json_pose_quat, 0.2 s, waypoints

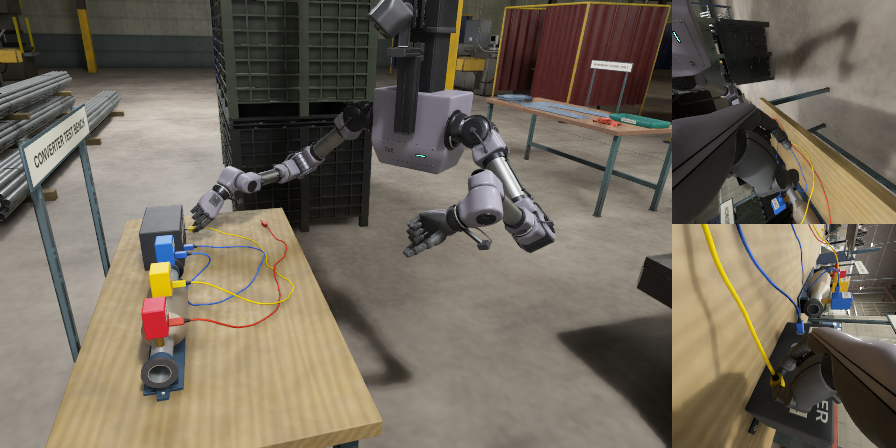R 546 -562 58, 51 -54 -67, 70 71 -4, 2, tips 15 35 124, 22 59 125, 5 45 63, -12 43 56, -28 40 51. L 478 246 197, 62 -52 -58, 73 65 20, 17, tips 15 -24 124, 22 -69 126, 5 -43 74, -11 -40 66, -27 -38 60. Base. Camera 1414 728 708, -73 -56 -39, -61 79 2
{"right": {"position": [0.546, -0.562, 0.058], "rotation": [0.370, 0.339, 0.847, -0.173], "gripper": 0.002, "thumb": [0.015, 0.035, 0.124], "index": [0.022, 0.059, 0.125], "middle": [0.005, 0.045, 0.063], "ring": [-0.012, 0.043, 0.056], "little": [-0.028, 0.040, 0.051]}, "left": {"position": [0.478, 0.246, 0.197], "rotation": [0.445, 0.407, 0.791, -0.100], "gripper": 0.017, "thumb": [0.015, -0.024, 0.124], "index": [0.022, -0.069, 0.126], "middle": [0.005, -0.043, 0.074], "ring": [-0.011, -0.040, 0.066], "little": [-0.027, -0.038, 0.060]}, "base": [0.000, 0.000, 0.000]}

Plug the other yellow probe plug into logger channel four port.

{"right": {"position": [0.547, -0.563, 0.058], "rotation": [0.371, 0.339, 0.847, -0.174], "gripper": 0.000, "thumb": [0.020, 0.052, 0.118], "index": [0.021, 0.043, 0.119], "ring": [-0.012, 0.042, 0.056], "little": [-0.027, 0.040, 0.051]}, "left": {"thumb": [0.014, -0.024, 0.125], "index": [0.023, -0.069, 0.126], "middle": [0.005, -0.043, 0.073], "ring": [-0.012, -0.040, 0.065], "little": [-0.027, -0.038, 0.059]}}
